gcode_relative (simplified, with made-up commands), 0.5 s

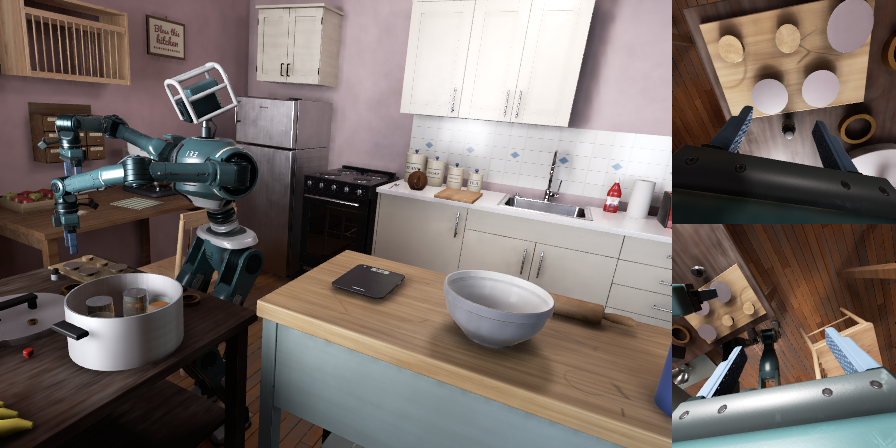R 398 -299 286, -1 0 -100, 0 -100 0, 100. L 479 -102 100, -2 0 -100, 12 99 0, 76. Base. Camera 905 1476 633, -72 -64 -27, -68 73 8

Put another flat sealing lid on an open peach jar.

T2 G91 G1 X-4.0 Y-21.0 Z-3.9 A0.1 B-0.5 C-4.1 S76.2
